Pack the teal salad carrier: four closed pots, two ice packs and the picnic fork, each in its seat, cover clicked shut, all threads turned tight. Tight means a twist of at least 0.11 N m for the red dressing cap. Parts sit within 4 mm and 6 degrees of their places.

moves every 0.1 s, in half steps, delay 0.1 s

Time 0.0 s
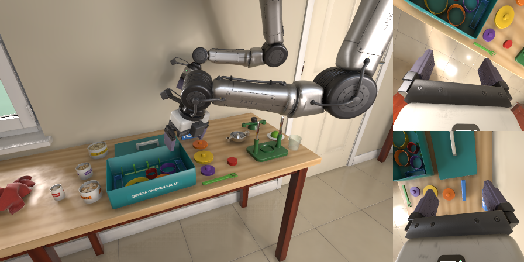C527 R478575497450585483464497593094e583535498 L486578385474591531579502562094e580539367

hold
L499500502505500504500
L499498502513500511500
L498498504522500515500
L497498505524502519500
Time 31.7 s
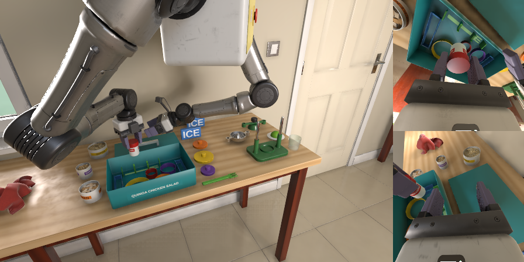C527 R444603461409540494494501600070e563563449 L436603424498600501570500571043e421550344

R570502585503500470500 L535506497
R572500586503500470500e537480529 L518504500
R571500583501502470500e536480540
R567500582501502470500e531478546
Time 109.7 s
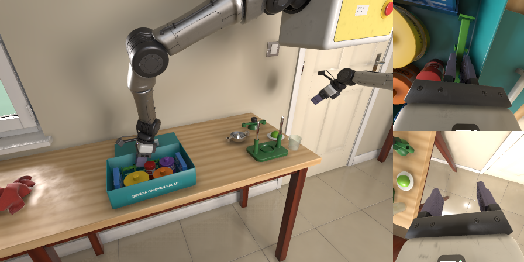C527 R657603526455577545571500570070e703553429 L432632432467593486463501593017e465517402

hold
hold
hold
L500478500
L500454500
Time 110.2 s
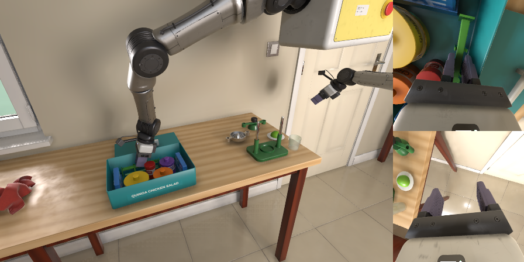C527 R657603526455577545571500570070e703553429 L432630432467593486464501593018e464516401

L496432498
L497422505499500502526
L499438535498500508500
L500464569496500513500
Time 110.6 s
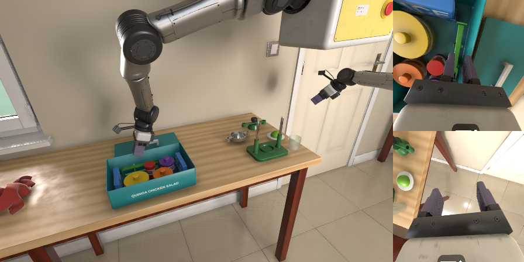C527 R657603526455577545571500570070e703552429 L432615434464592486463500593018e462506396

L500488600493500519500
L498504615490502524500
L497516616490502524500e511556596
L497522606491502522500
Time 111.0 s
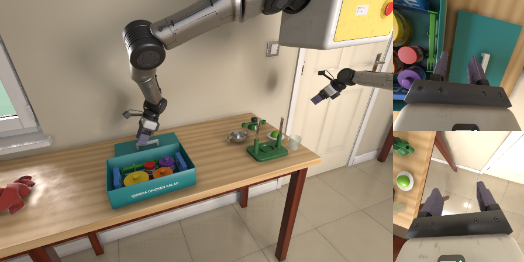C527 R657603526455577545571500570070e703552428 L431615457450585481464500593044e463516412

L496522589493502519500
L499520571495500515500
L500514551497500512500
L500510536498502508500
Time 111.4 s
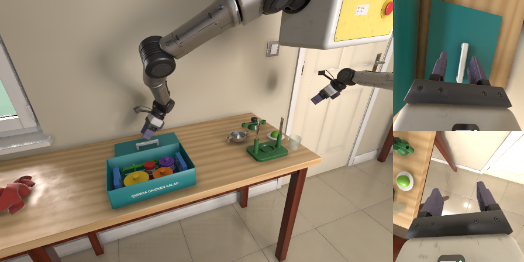C527 R657603526455577545571500570070e703552428 L431619474441577477465500594044e468525427

L498506517
L500502504499500502500
hold
hold
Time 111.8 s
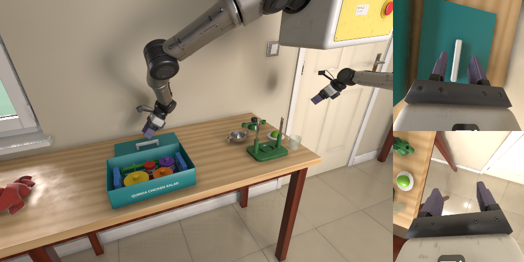C527 R657603526455577545571500570070e703552429 L431620476439576477465500594044e469527430

hold
hold
L493522496
L487542494
L487552494
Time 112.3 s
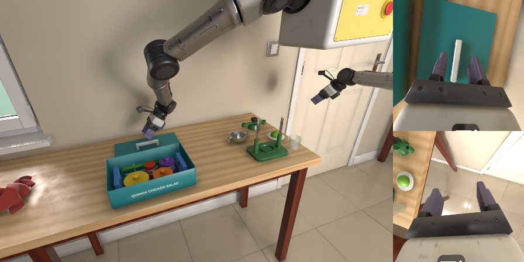C527 R657603526455577545571500570070e703552429 L430623475439576477465500594044e471530432

L487550494
L491542496
L496532498
L500516500
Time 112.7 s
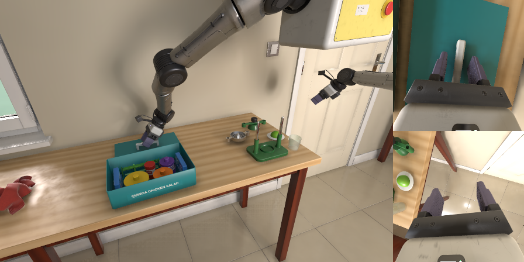C527 R657603526455577545571500570070e703552429 L427634474439576477465500594044e477536436

L499504502
hold
L500500500500500500465
hold
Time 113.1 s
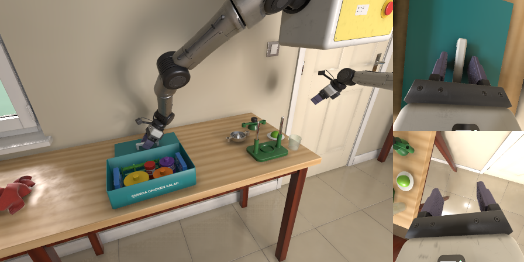C527 R657603526455577545571500570070e703552429 L427634474439576477465500594044e477537437

hold
hold
hold
hold
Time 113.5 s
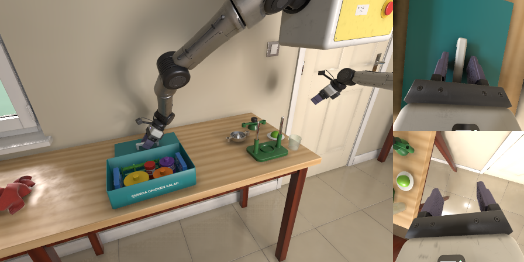C527 R657603526455577545571500570070e703552429 L427634474439576477465500594031e477537437

hold
hold
hold
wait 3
L500478500
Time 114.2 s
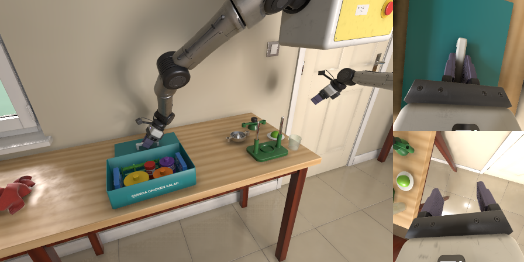C527 R657603526455577545571500570070e703552429 L427634474439576477465500594016e477537437

L500454500
L496422498e454440462
L499402493e449426450
L503394475e451422436
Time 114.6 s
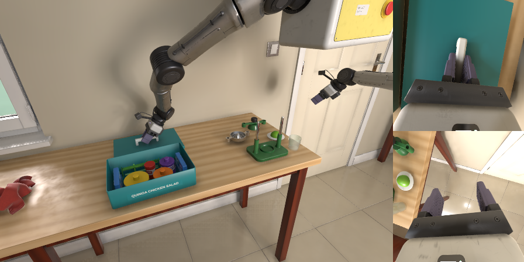C527 R657603526455577545571500570070e703552429 L428622474439576477465500594016e468525429

L510404456
L517440428498498499500
L523478411
L524498414500498500500
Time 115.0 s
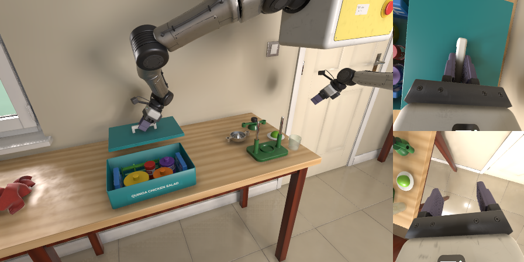C527 R657603526455577545571500570070e703552429 L430606463439576477465500594016e462513412

L520500432
L513498451500498500500
L509498464
L504500482
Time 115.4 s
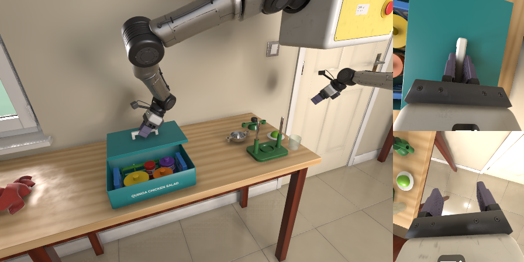C527 R657603526455577545571500570070e703552429 L434606449440576476464500593016e462510404

hold
hold
hold
L507500477
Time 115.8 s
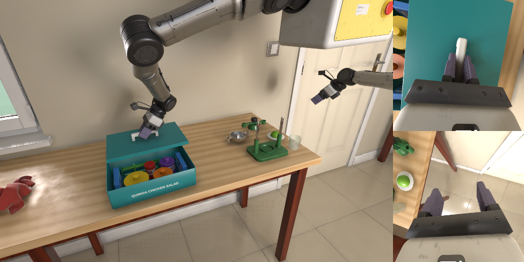C527 R657603526455577545571500570070e703552429 L435606447440576476463500593016e462510404

L512502452
L519506429
L522508417
L525508412
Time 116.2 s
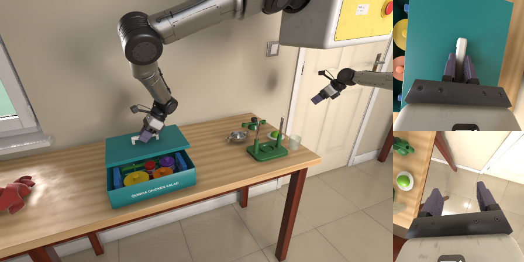C527 R657603526455577545571500570070e703552429 L438607436440576476464500593016e463506396

L523508416
L519508429
L516508445498498499500
L509516469
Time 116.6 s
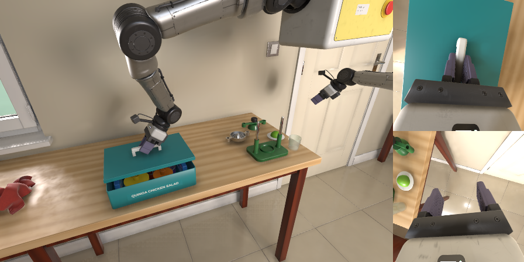C527 R657603526455577545571500570070e703552429 L443609419440576476464500593016e463503389

L503524486
L503528495
L501528498
L500530500
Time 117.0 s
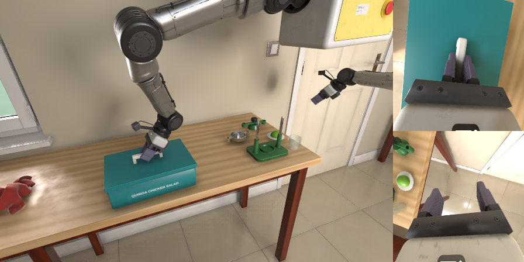C527 R657603526455577545571500570070e703552429 L443614416440576476463501593016e464507391

L500528500e500520518
L500522500e500514513
Le501516512
hold
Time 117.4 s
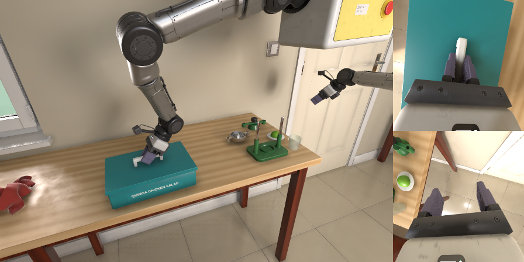C527 R657603526455577545571500570070e703552429 L443616416440576476463500593016e464508392

hold
hold
L500514500
L500506500
L500500500
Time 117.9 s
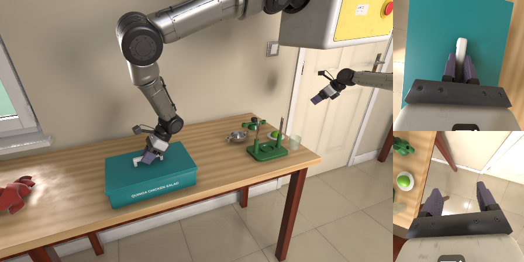C527 R657603526455577545571500570070e703552429 L443616416440576476463500593016e464508392

L500494500
L500492500
hold
hold
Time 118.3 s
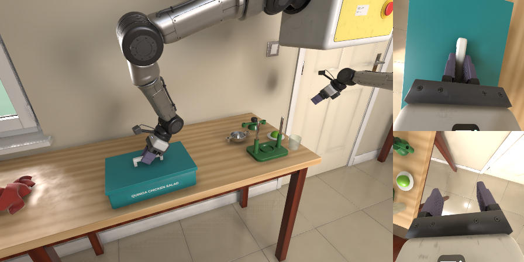C527 R657603526455577545571500570070e703552428 L444616416440576476463500593016e464507392

hold
L498496499
L498498499500500500512
hold
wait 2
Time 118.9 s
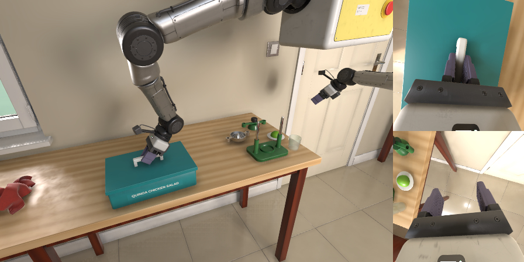C527 R657603526455577545571500570070e703552429 L443616416439576476463500593021e464507392

hold
hold
L502498501500500500522
L502480501
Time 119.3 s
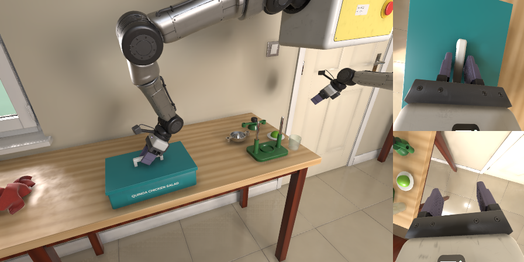C527 R657603526455577545571500570070e703552429 L444615416439576476463500593041e464507392

L504456502500500500540
L514436507500500500539
L533424514
L554426522
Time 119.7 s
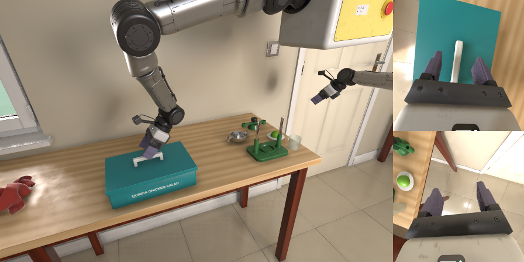C527 R657603526455577545571500570070e703552429 L447603418440576476463500593073e463499386

L567434526
L566446525
L556456523
L540468517
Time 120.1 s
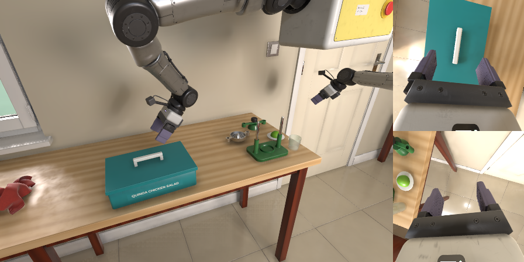C527 R657603526455577545571500570070e703552429 L461590423439576476463500593085e463495384

L528478511
L515490505
hold
L500500500
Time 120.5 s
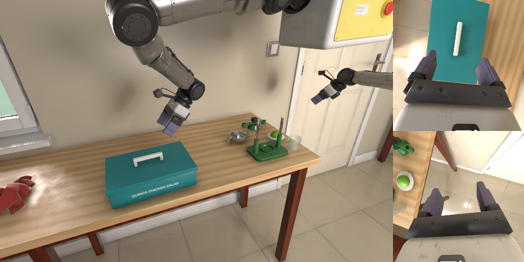C527 R657603526455577545571500570070e703552429 L464587424439576476463500593085e463495385

hold
hold
hold
hold
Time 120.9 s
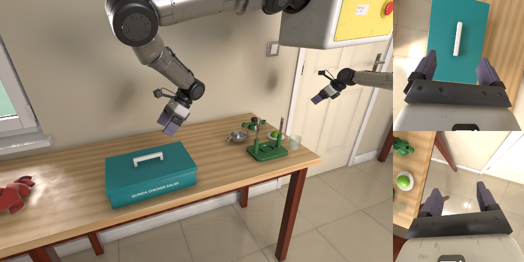C527 R657603526455577545571500570070e703552429 L464587424439576476463500593085e463495385

hold
hold
hold
hold
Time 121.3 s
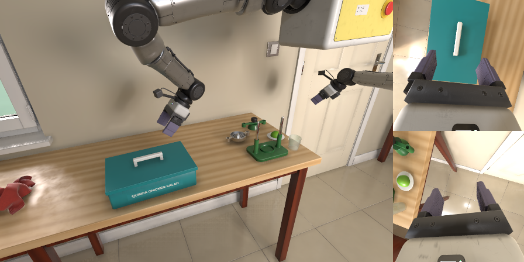C527 R657603526455577545571500570070e703552429 L464587424439576476463500593085e463495385

done
